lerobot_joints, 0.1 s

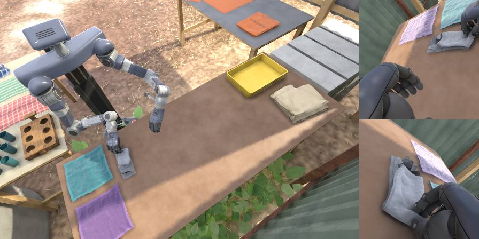R joints 23 11 -70 100 -44 -98 79, 441 -124 817, 21 -18 -96, 73 -63 28, 1, tips 17 44 121, 24 60 125, 4 61 125, -12 57 122, -28 56 109. L joints 34 59 -50 73 77 -84 -47, 568 138 954, 3 -9 -100, -35 93 -9, 49, tips 15 -15 124, 21 -79 125, 4 -79 126, -13 -79 122, -28 -81 109. Torso joints 571. Base. Camera 1164 -116 1959, -43 32 -84, 70 70 -9
{"right_j1.pos": 23.1, "right_j2.pos": 10.7, "right_j3.pos": -70.1, "right_j4.pos": 100.1, "right_j5.pos": -43.8, "right_j6.pos": -97.9, "right_j7.pos": 79.2, "right_grip.pos": 2, "right_thumb_x.pos": 17.3, "right_thumb_y.pos": 44.1, "right_thumb_z.pos": 121.4, "right_index_x.pos": 24.2, "right_index_y.pos": 60.4, "right_index_z.pos": 125.4, "right_middle_x.pos": 4.5, "right_middle_y.pos": 60.8, "right_middle_z.pos": 125.3, "right_ring_x.pos": -12.4, "right_ring_y.pos": 56.6, "right_ring_z.pos": 121.9, "right_little_x.pos": -27.6, "right_little_y.pos": 56.4, "right_little_z.pos": 109.0, "left_j1.pos": 34.1, "left_j2.pos": 58.9, "left_j3.pos": -49.7, "left_j4.pos": 72.7, "left_j5.pos": 77.0, "left_j6.pos": -83.9, "left_j7.pos": -47.1, "left_grip.pos": 51, "left_thumb_x.pos": 14.9, "left_thumb_y.pos": -14.6, "left_thumb_z.pos": 124.4, "left_index_x.pos": 21.3, "left_index_y.pos": -78.9, "left_index_z.pos": 125.5, "left_middle_x.pos": 3.7, "left_middle_y.pos": -79.1, "left_middle_z.pos": 125.6, "left_ring_x.pos": -12.8, "left_ring_y.pos": -79.1, "left_ring_z.pos": 121.6, "left_little_x.pos": -28.0, "left_little_y.pos": -81.3, "left_little_z.pos": 108.8, "t1.pos": 571.0, "forward.pos": 0.0, "left.pos": 0.0, "turn_left.pos": 0.0}

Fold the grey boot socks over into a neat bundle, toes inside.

{"right_j1.pos": 22.9, "right_j2.pos": 11.0, "right_j3.pos": -70.0, "right_j4.pos": 100.0, "right_j5.pos": -43.5, "right_j6.pos": -98.0, "right_j7.pos": 79.2, "right_grip.pos": 0, "right_thumb_x.pos": 20.0, "right_thumb_y.pos": 72.7, "right_thumb_z.pos": 104.9, "right_index_x.pos": 20.0, "right_index_y.pos": 38.4, "right_index_z.pos": 116.1, "right_middle_x.pos": 4.8, "right_middle_y.pos": 49.8, "right_middle_z.pos": 120.6, "right_ring_x.pos": -12.3, "right_ring_y.pos": 54.2, "right_ring_z.pos": 121.5, "right_little_x.pos": -27.0, "right_little_y.pos": 56.4, "right_little_z.pos": 109.0, "left_j1.pos": 34.1, "left_j2.pos": 58.9, "left_j3.pos": -49.7, "left_j4.pos": 72.6, "left_j5.pos": 77.0, "left_j6.pos": -83.9, "left_j7.pos": -47.1, "left_grip.pos": 52, "left_thumb_x.pos": 15.1, "left_thumb_y.pos": -14.6, "left_thumb_z.pos": 124.4, "left_index_x.pos": 21.2, "left_index_y.pos": -78.6, "left_index_z.pos": 125.5, "left_middle_x.pos": 3.8, "left_middle_y.pos": -78.7, "left_middle_z.pos": 125.6, "left_ring_x.pos": -12.8, "left_ring_y.pos": -79.0, "left_ring_z.pos": 121.6, "left_little_x.pos": -28.0, "left_little_y.pos": -81.5, "left_little_z.pos": 108.8, "t1.pos": 570.8, "forward.pos": 0.0, "left.pos": 0.0, "turn_left.pos": 0.0}
